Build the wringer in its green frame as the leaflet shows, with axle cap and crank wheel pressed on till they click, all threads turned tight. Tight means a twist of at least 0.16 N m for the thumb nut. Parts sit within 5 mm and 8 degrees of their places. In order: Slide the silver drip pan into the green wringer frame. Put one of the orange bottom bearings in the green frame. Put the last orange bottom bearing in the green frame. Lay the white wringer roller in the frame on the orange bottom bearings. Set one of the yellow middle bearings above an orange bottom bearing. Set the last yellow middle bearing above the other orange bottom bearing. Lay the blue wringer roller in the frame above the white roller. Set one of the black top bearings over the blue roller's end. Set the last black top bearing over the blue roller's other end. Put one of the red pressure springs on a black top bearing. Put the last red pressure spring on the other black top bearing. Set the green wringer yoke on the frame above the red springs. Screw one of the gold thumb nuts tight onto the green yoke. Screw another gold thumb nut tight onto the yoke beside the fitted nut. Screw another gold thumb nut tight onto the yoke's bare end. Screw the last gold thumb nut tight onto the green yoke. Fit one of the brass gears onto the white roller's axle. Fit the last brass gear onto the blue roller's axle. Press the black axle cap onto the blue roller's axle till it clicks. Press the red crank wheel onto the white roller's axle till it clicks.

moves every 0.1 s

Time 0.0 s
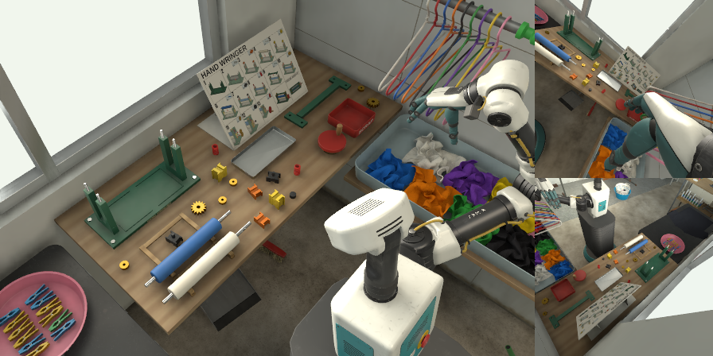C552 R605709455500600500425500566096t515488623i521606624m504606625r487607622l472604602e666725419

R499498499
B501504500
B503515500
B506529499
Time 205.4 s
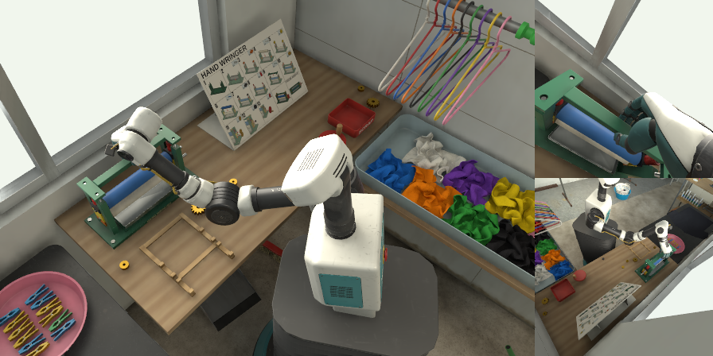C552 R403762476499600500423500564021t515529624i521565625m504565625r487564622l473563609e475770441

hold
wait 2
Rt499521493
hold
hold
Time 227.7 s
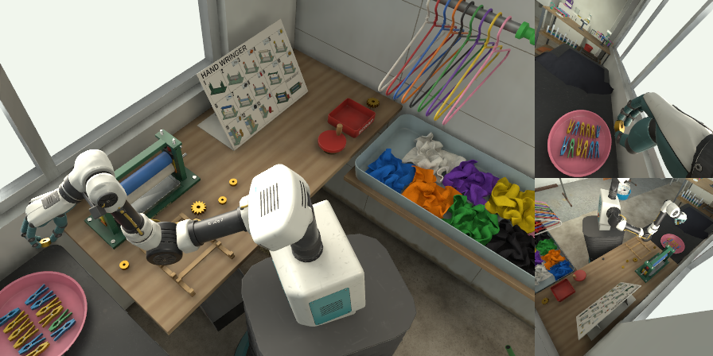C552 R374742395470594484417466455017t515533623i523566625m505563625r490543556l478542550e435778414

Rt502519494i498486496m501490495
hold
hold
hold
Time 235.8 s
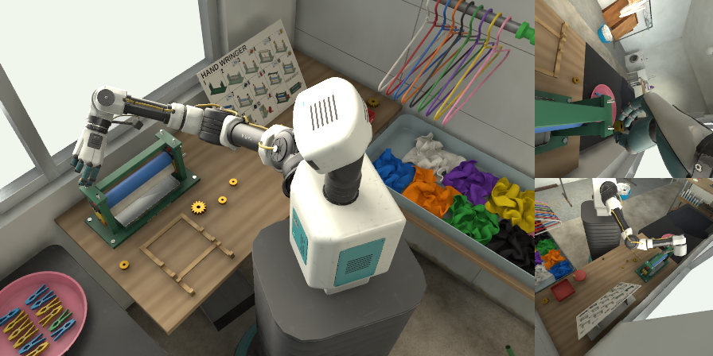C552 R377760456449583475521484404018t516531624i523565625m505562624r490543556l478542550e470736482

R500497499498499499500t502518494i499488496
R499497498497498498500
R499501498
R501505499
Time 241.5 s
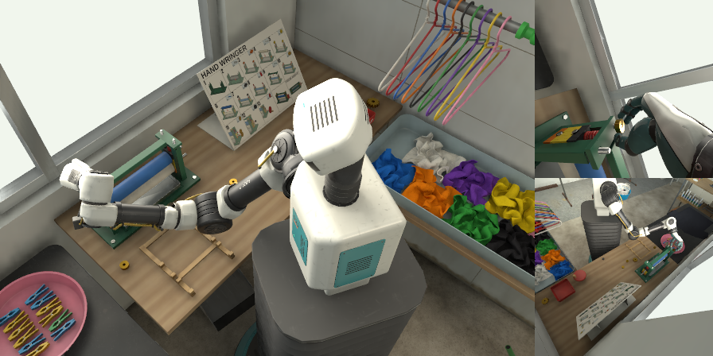C552 R376764454500584554406481529026t515528624i525570625m506568625r490543556l478542550e468765429

R501496503482500502500m500501500r500498504l501497503
R501496503479500502500t500498500r500497505l500499504
R501497503479500501500r500499506l501499503
R501497502480500501500l501500502
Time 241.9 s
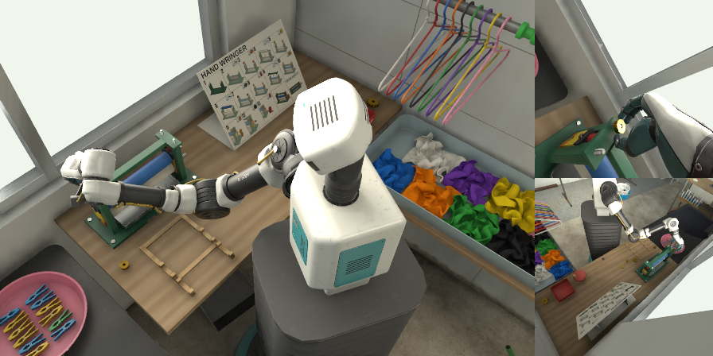C552 R376764454498596527407489534028t515526624i524569625m506568625r490541562l478540554e467762439

R501497503480501502500r500501503l501500502
R501497503479501502500r500500502l500500502
R501496502483500502500r500500502
R501497500491500501500l500500502
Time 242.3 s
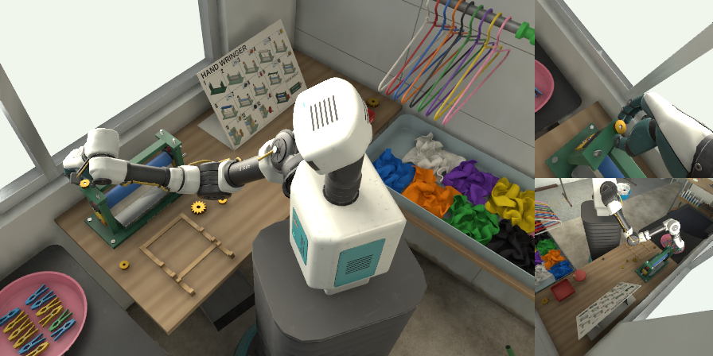C552 R376763455496600502407496536028t515526624i524569625m506568625r490541565l478539557e468759452

R501498499t500499500r500499501
Rl500500502
hold
hold
Rl501500501
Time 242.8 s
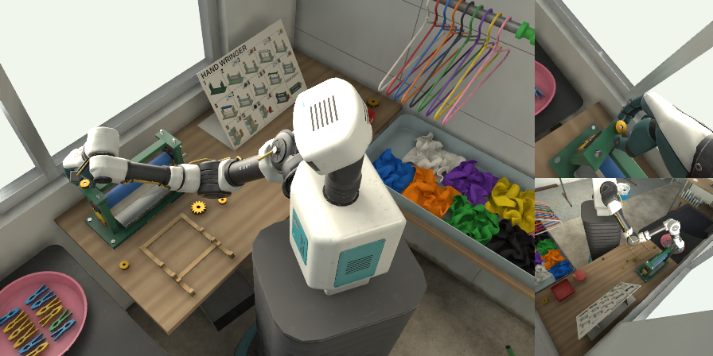C552 R376763455496600501407496537029t514525624i524569625m506568625r490540566l478539559e468759453

hold
hold
R506498497
R510498497
R514498509500499499500
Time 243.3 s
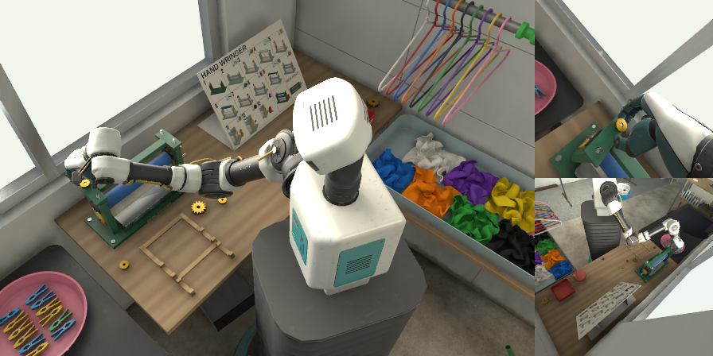C552 R377763454496600501407496537031t514525624i524571626m506570625r490540566l479539559e469759454

R512499521t501500501m500498500
R499498520i499494499
R482497507i499493499
R478497490i500499500
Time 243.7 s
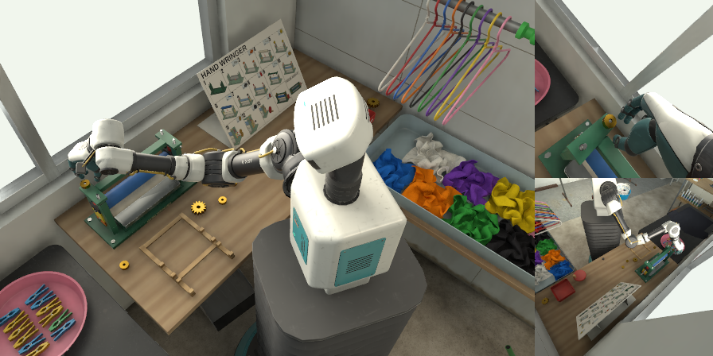C552 R376763461497600501407497536029t515525625i524568625m506568625r490540566l479539559e469757459

R484498478
R490499474500500501500
R493499473
R504499478t510509499
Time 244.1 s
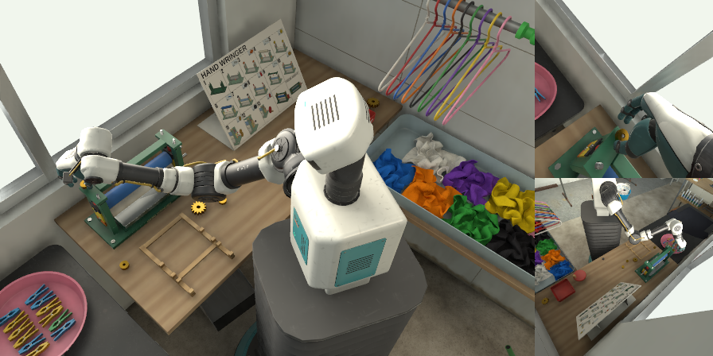C552 R371763452497600501407497536033t513520625i524568625m506568625r490540566l479539559e464757447

R518500488
R522499504t500501500
R518497519
R515498530
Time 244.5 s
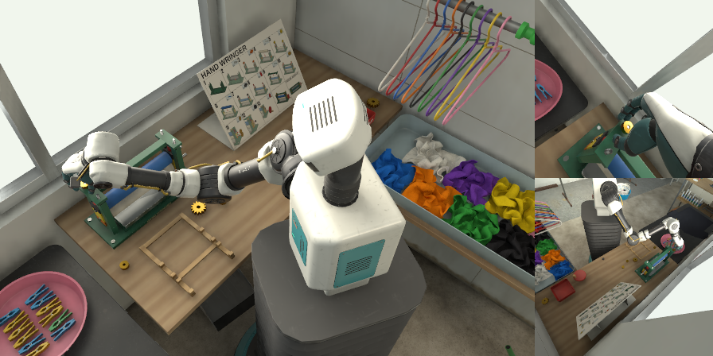C552 R377763451496600501407496535032t516525624i524568625m508575627r490540566l479539559e469760452

R513499532
R499498522m499494498
R482497506i499494499m500499500
R478498489i500499500
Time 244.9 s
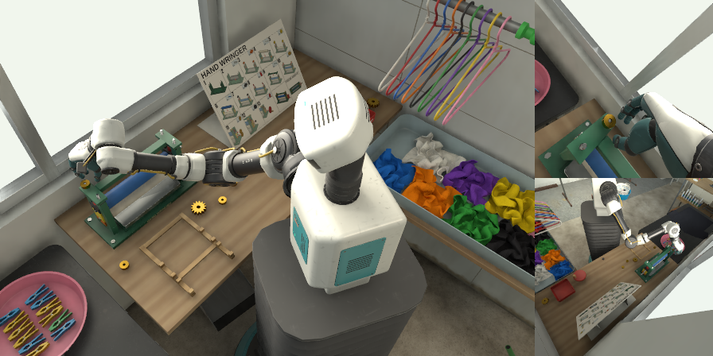C552 R376763461497600501407497536029t515525625i524568625m506568625r490540566l479539559e469757459

R483498478
R489498474i500501500m500501500
R493498473t507504500
R505499477t510510499
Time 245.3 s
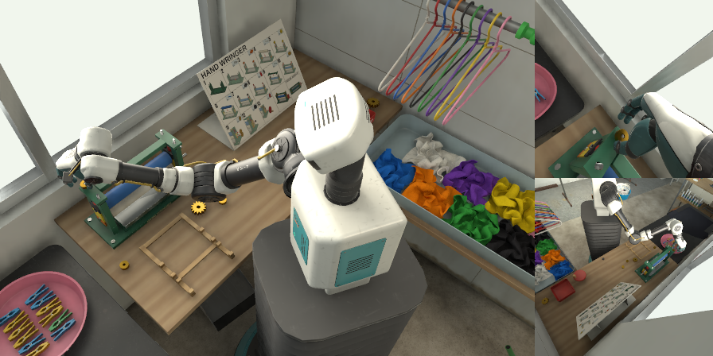C552 R371763452497600501407497536034t512520625i524569625m506569625r490540566l479539559e464757447

R518501487
R522500505t501501500
R518498520t499499500
R515497530
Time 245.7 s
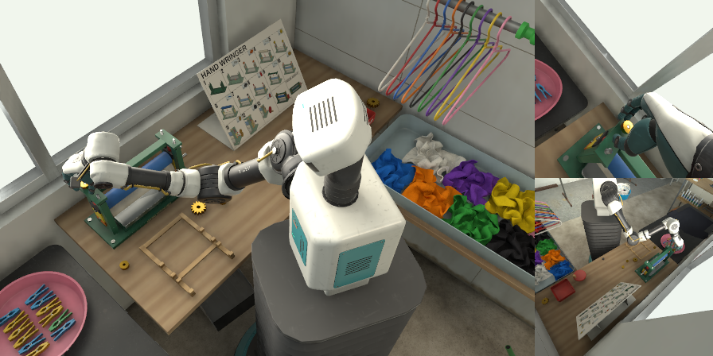C552 R377764451496600501407496536032t516525624i524569625m507575627r490540566l479539559e469760452

R513498531m499492498
R499498522t499500500
R482497506i499494499m500499499
R477498489i500499500m500501500
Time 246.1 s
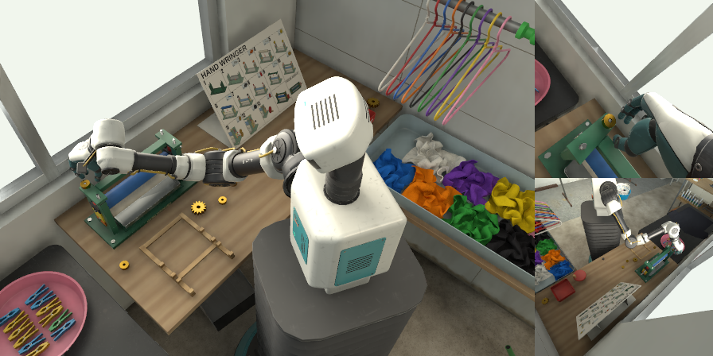C552 R376763461497600501407497536029t515525624i524569625m506568625r490540566l479539559e470757459

R483498478
R490498474
R493498473t508504500
R504499477t511510500
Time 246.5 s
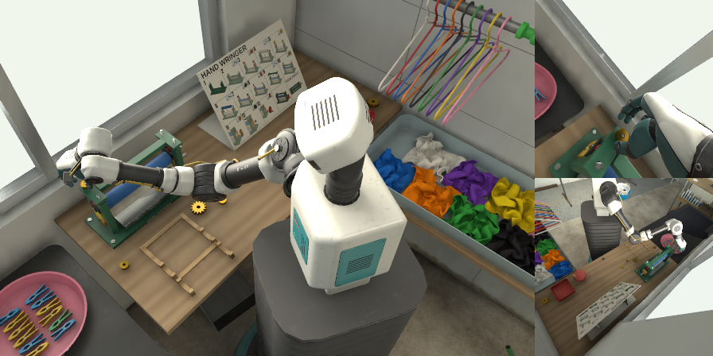C552 R371763452497600501407497536034t512520625i524569625m506569625r490540566l479539559e464757447

R518500487
R522500504t500501500
R518498520
R515498530
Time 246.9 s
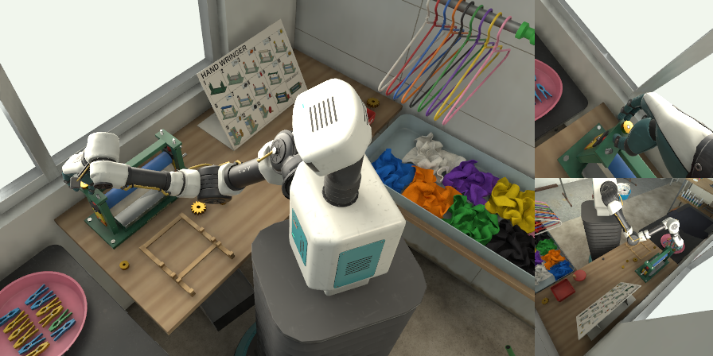C552 R377764451496600501407496535032t516526624i524569625m508575626r490540566l479539559e469760452

R513499532t499499500m499493499
R498498521i498495499m499495499
R482498507i498494499m500499500
R478498489i500499500
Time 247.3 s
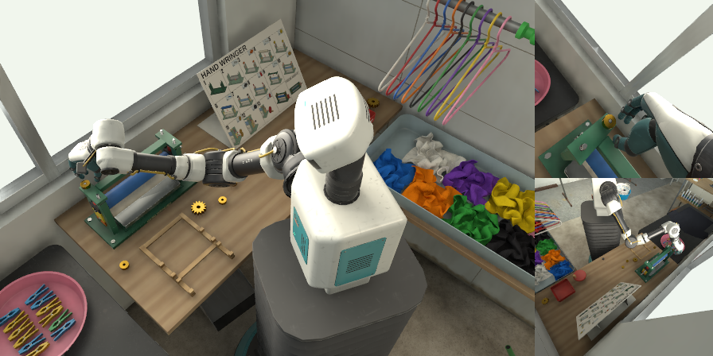C552 R376763461497600500407497536029t515525624i523569625m506568625r490540566l479539559e469757459

R484498478
R490498474
R493498473t507504500
R504499478t510510500
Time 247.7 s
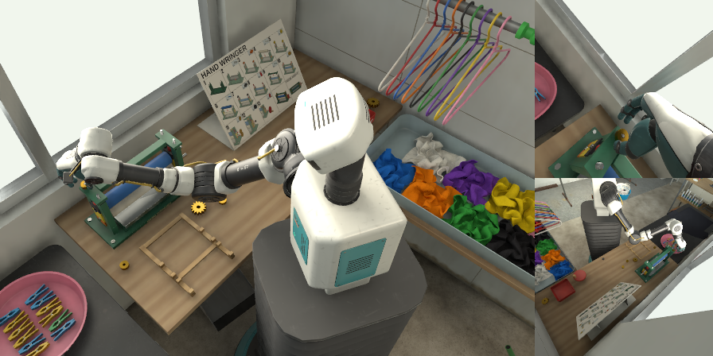C552 R371763452497600501407497536034t512520625i524569625m507569625r490540566l479539559e464757447

R518500487
R522499504t501501500
R518497520t499499500
R515498530t498499500
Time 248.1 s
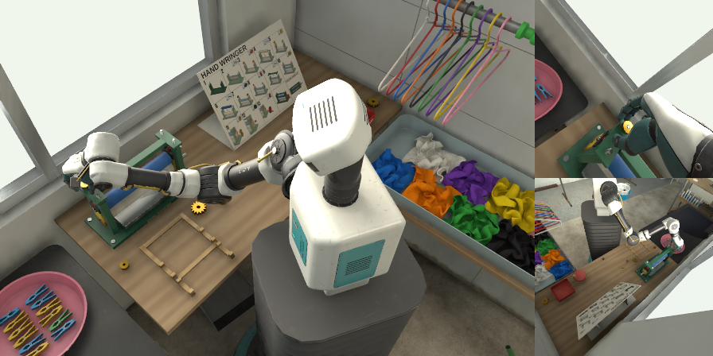C552 R377764451496600501407496535032t516525624i524569625m508575627r490540566l479539559e469760452

R513498532m498493498
R499498522i498495499m499495498
R483498507i498494499m500499500
R478498489i499499500
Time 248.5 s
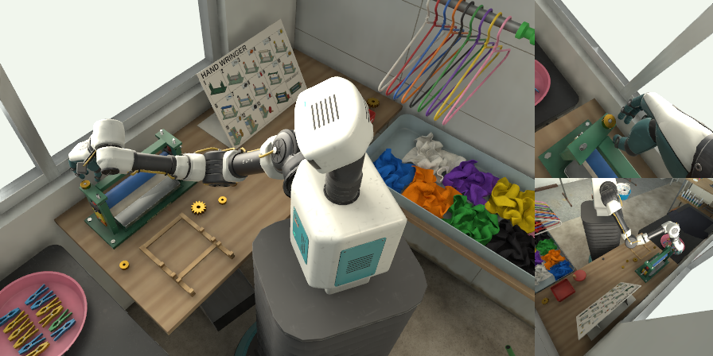C552 R376763461497600501407497536029t515525624i523569625m506568625r490540566l479539559e470757459

R483498478
R489498474
R493498473t507504500i501500500
R505499478t511510500
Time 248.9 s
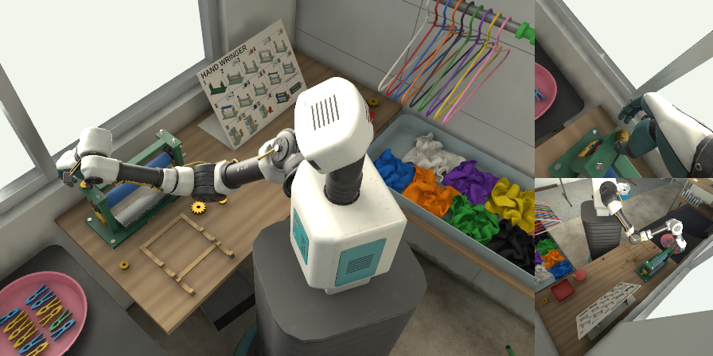C552 R371763452497600501407497536034t512520625i523569625m506569625r490540566l479539559e464757447

R518500487
R522499504t501501500
R518497520t499499500
R515498530t498499500
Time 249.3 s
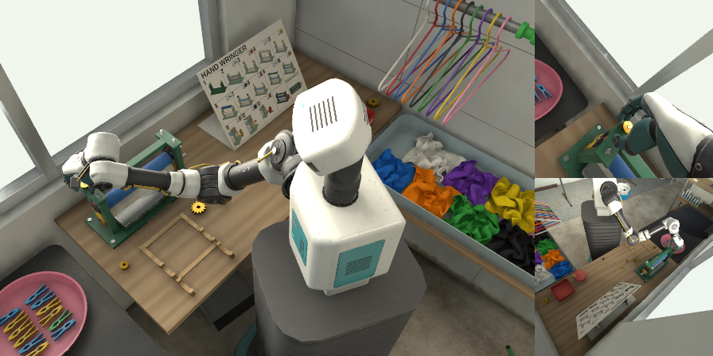C552 R377764451496600501407496535032t516525625i524569625m508575627r490540566l479539559e469760452

R513499532
R499498522i498495499m499494498
R483498507t497499500i498494499m500499500
R478498490t498499500i499499500
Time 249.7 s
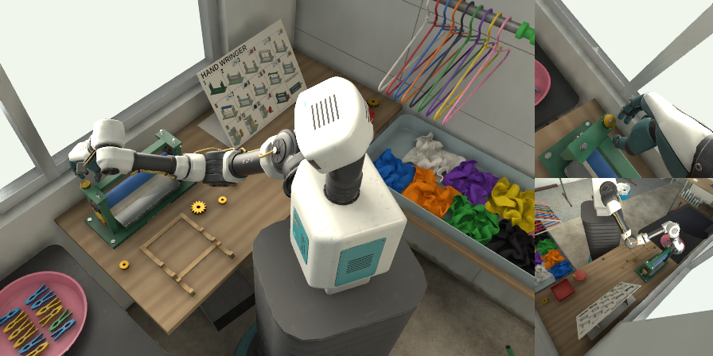C552 R376763461497600500407497536028t515525624i524569625m506568625r490540566l479539559e470757459

R483498478
R489498474t501500500
R493498473
R505499478t511510500
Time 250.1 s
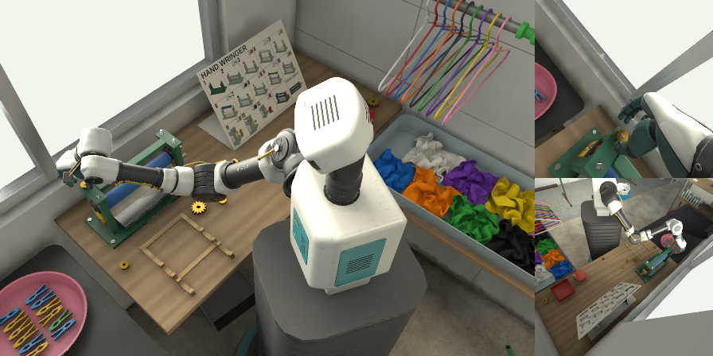C552 R371763452497600501407497536034t512520625i523569626m507568626r490540566l479539559e464757447

R518500487
R522499505t501502500
R518497520t499499500
R515498530
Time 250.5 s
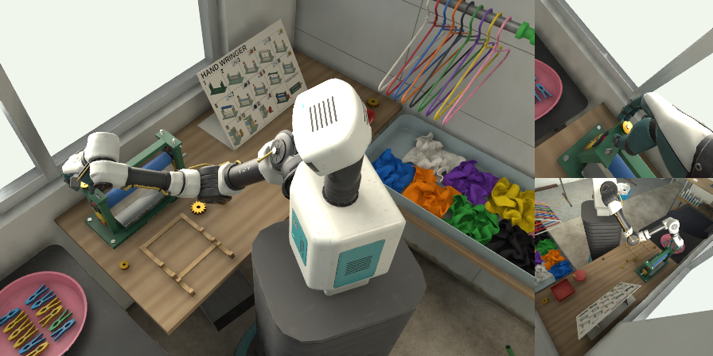C552 R377764451496600501407496535031t516526625i523569626m508575627r490540566l479539559e469760452

R514499532t499499500m498493498
R506498522i499495499m499495498
R496499510t498499500i500494499m500499499
R492499501i500499500
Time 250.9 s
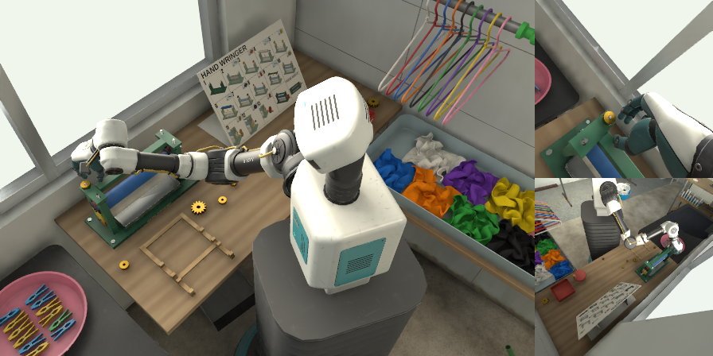C552 R379764461496600501407497536029t515525625i524569625m506568625r490540566l479539559e472757462

hold
Rt500501500
hold
hold
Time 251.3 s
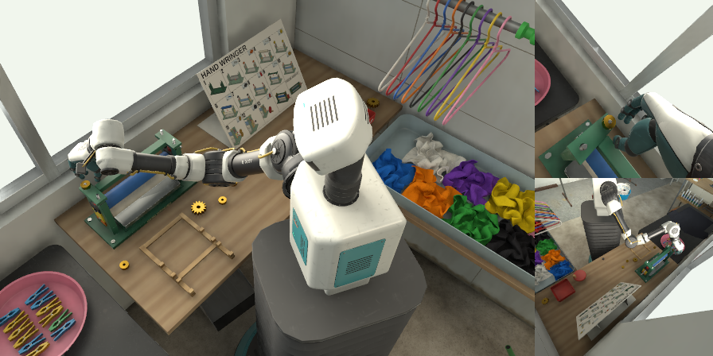C552 R378764461497600501407497536030t515524625i523569626m506568625r490540566l479539559e471757461

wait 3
Rt500502500
hold
hold
R494498499
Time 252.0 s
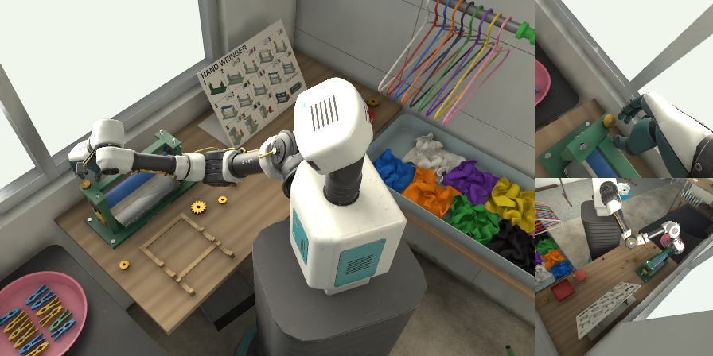C552 R378763461497600501407497536029t515525625i523569626m506568625r490540566l479539559e471757461

R487498496
R485498487t500500499
R489498479t500499500
R491497474
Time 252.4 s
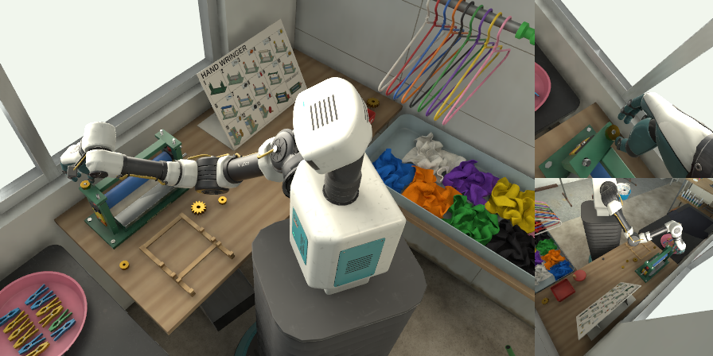C552 R373764458497600501407497536031t507522624i523569626m506568625r490540566l479539559e466757453

R493497472t509503501
R504498475t512508500
R517500486t508509499
R521500504t501502500
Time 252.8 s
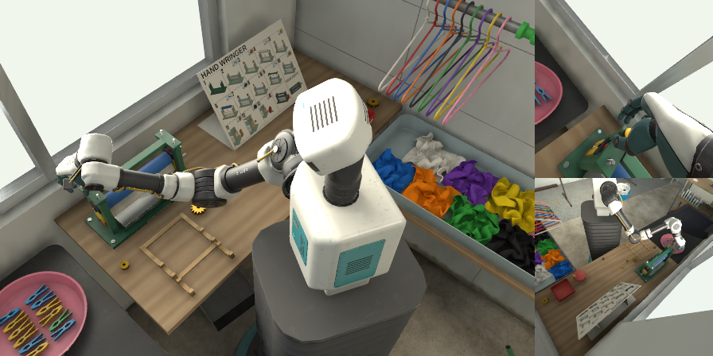C552 R374764448497600501407497536028t517525624i523569626m506568625r490540566l479539559e466759446

R518498520t498500500
R516497530
R514498532t498499500
R499498521i499495499m499495499
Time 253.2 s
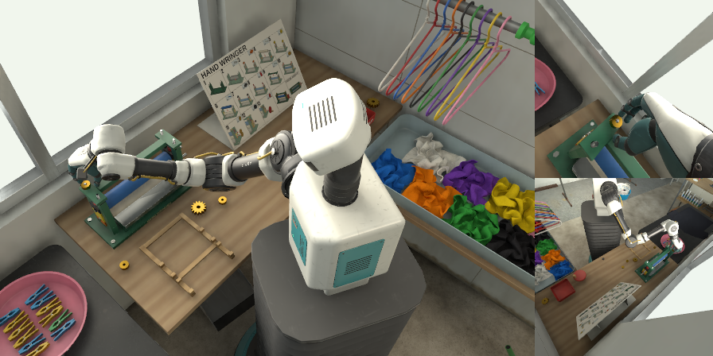C552 R379764458496600501407496536031t516526624i524573626m507569625r490540566l479539559e472758461

R482498506i499494499m500499500
R477498489i500499500
R483498478
R489498474
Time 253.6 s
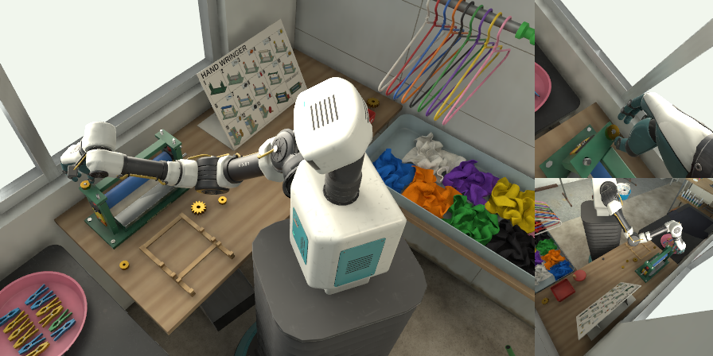C552 R373763457497600501407497536031t508522624i524568626m506568625r490540566l479539559e466757453

R493499473t508503500m500501500
R506501476t514505501
R519504485t511503500
R521500504t502501500
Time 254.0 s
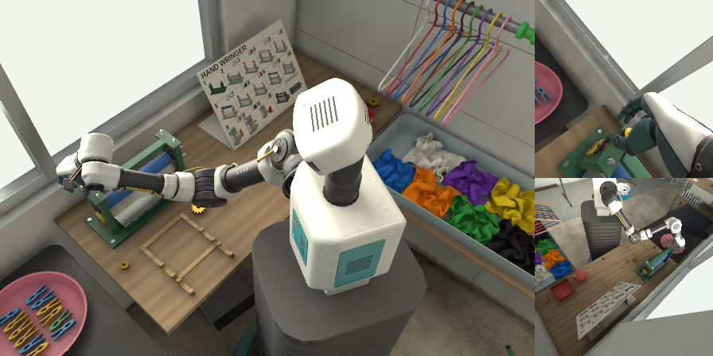C552 R374764448497600501407497536028t517525625i524568626m507569625r490540566l479539559e466760446

R517498520t498500500
R515497530t497499500
R514499533500501499500m498493499
R499499524m499493499
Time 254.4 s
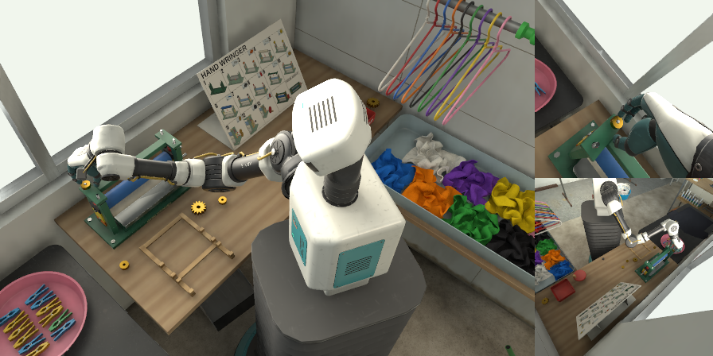C552 R379763458496600501407496536032t515525624i525574626m506570625r490540566l479539559e472758461

R482499508i498494499m500499500
R477498489i500499499
R486498479
R499498482i500501500
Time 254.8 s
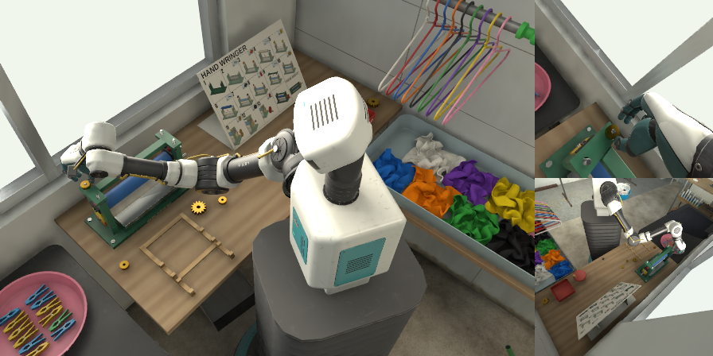C552 R373763458497600501407497536031t509523624i524568625m506569625r490540566l479539560e466757453

R508499489500498501500t507502500
R509503494498491499500t510504500
R506504497497485497500t507504500
R503502499498488498500t501501500
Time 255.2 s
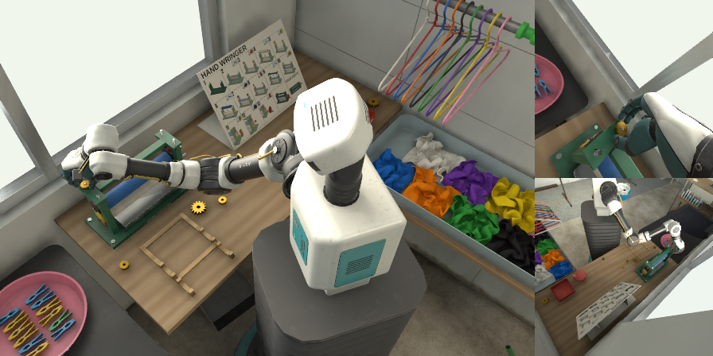C552 R375765454499600499403499525029t517525624i523569625m506569625r490540566l479539559e468757456

Rt499500500
Rt498499500
hold
R502498499
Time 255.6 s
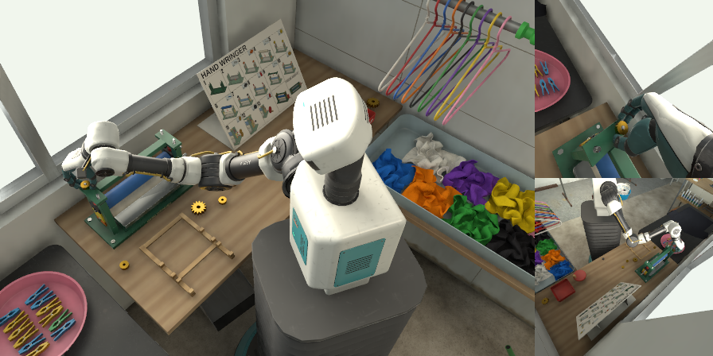C552 R375765454500600498402500521029t516525624i523569625m506569625r490540566l479539559e469757458

hold
hold
hold
Rt499500500
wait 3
Rt500504500i500496500m500495500
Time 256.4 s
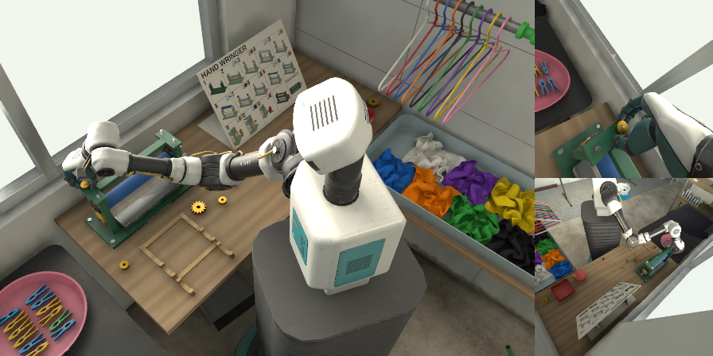C552 R375765454500600498402500521029t515525624i523569625m506569625r490540566l479539559e469757458

hold
Rt500504500i500495500m500495500
Rt500499500i500495500m500501500
Ri500495500m500501500
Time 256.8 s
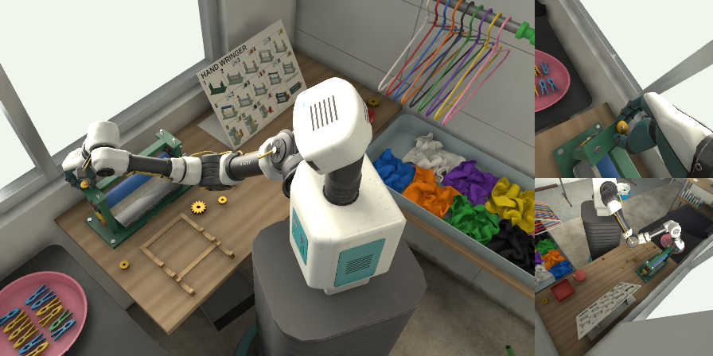C552 R375765454499600498402500521023t515527624i524564626m506566626r490540566l479539559e469757458

Rt501515496i499494498m499492497r500500499l500500499
Rt503527490i498488495m499485494r500500497l500500497
Rt502525492m499487495
Rt502527490i498487495m500486494r500500497l501500497
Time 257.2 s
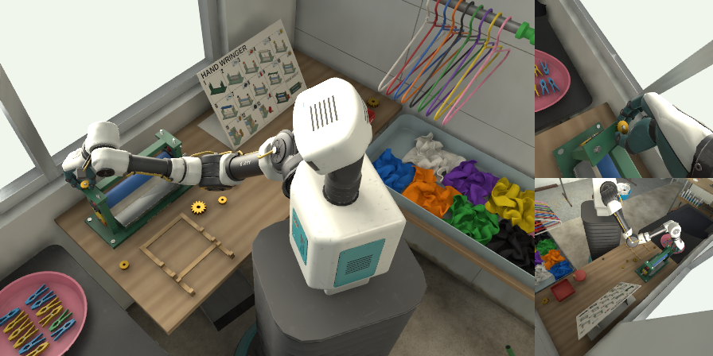C552 R375765454500600498402500521018t516530624i523562625m506564625r490540563l479539557e469757458

Rr500500497
R502497499500507500500l501501498
R501497499500519500500r500500497l500500498
R501498499500532500500t502528488i498487495m499484493l500500498
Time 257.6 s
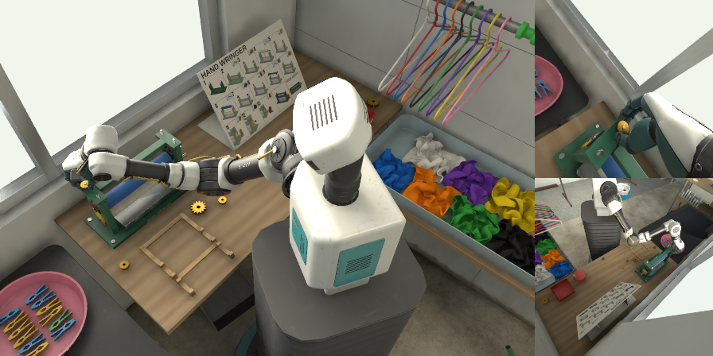C552 R375765454499600498407500537018t514531624i524562625m507565625r490540560l479540554e468758454

R501498499500545500500t504532486i498485495m499482492r500501497l500500498
R501498500500552500500t507535483i497484494m498479490l500501498
R501498500501553500500t510536482m498477489
R501497501501549499500t513536483r499501499l500501499
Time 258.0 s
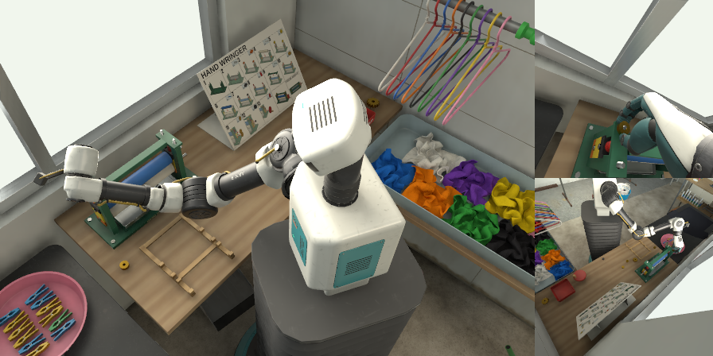C552 R374765453497600498453500588015t504533622i524558624m507568626r490541557l479541552e460756435

R503497501501542499500t517534484i497488495m499475488l500501499
R504497501501529499500t521532486i498490496m497476489r500501499
R505497501500515499500t525530488i498493497m496477490r500501499
Rt527527489i498496498m496478490r500502499
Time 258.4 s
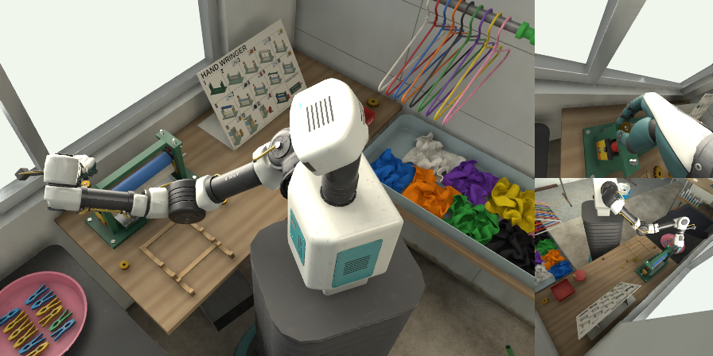C552 R373765453496600500484499599007t521541621i523555623m507570628r490542556l478542551e454749428

Rt505523491i499495498m498479491
Rt494506497i500497498
Rt494502499m498484493
Rt493496502i499499499m498489495r500499502l500499501
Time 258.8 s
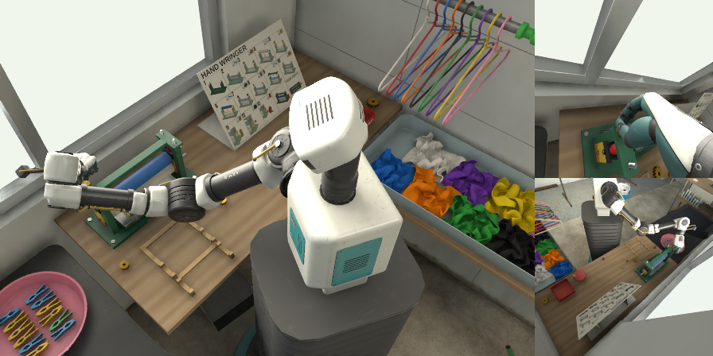C552 R373765455497600500486499599000t525551617i523558623m508567627r490543556l478542551e454749428

Rt491482506i500507501m499498497r500499504l500499503
Rt490473508i501512502m499504499r500497507l501497506
Rt488470508i501511502m499507500r500498507l501498507
Rt486467507m499506501r500499505
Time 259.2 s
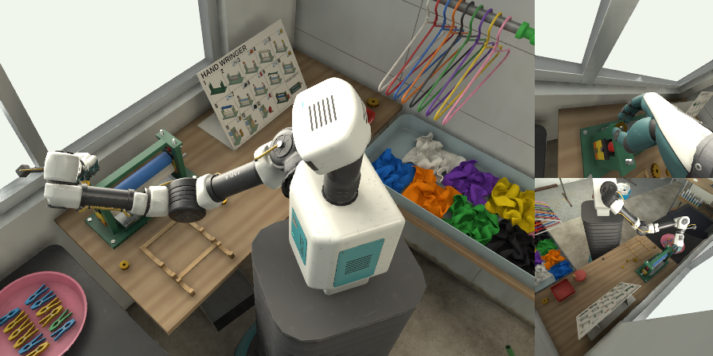C552 R375764454498600500487500599027t519528624i524570625m507570625r490540564l479539558e453748428

Rt487476502i500502500
Rt497495500m500501500r500500502
Rt501505500r500500501
Rt503508500m500499500
